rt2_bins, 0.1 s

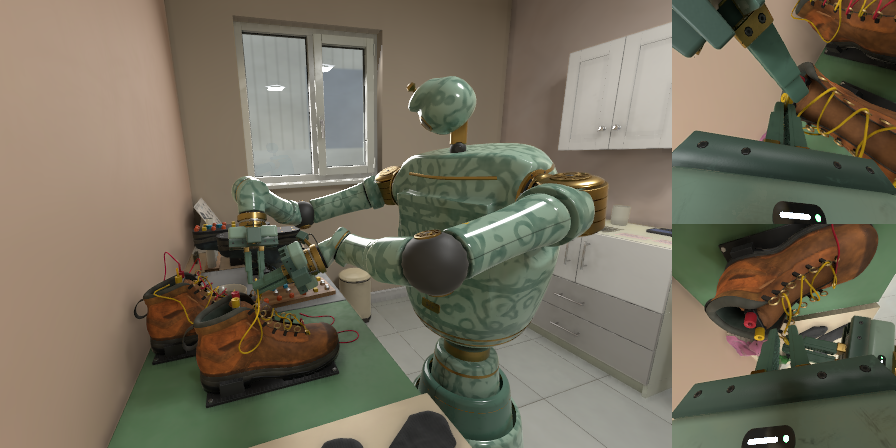R 552 -166 1003, 13 40 -91, -98 20 -6, 14. L 553 -130 995, 89 -29 -36, -42 -17 -89, 4. Base. Camera 710 511 1280, -47 -85 -22, -87 49 -3

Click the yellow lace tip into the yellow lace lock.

0 127 126 130 128 128 128 211 128 128 128 128 128 128 255 128 128 128
